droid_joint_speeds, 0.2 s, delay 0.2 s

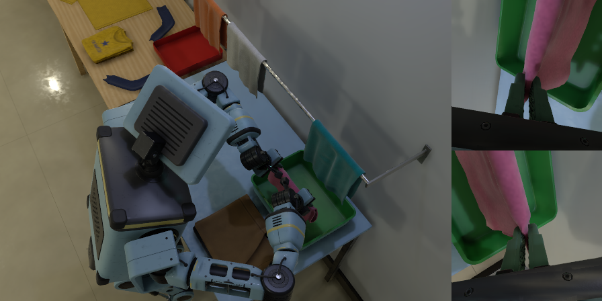R joints 111 33 -102 103 55 -61 -22, 590 -101 225, 58 15 -80, 77 20 60, 7. L joints 112 23 -104 107 53 -85 14, 539 89 222, 58 15 -80, -78 -19 -60, 8. Torso joints 466. Base. Camera 103 -732 1730, 14 53 -84, 96 -27 -1

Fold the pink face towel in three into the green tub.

[-0.27, -0.26, 0.02, -0.62, -0.37, 0.40, 0.00, 0.95, -0.18, -0.08, -0.12, -0.50, -0.38, 0.31, -0.11, 0.95, 0.000, 0.000, 0.000, 0.00]
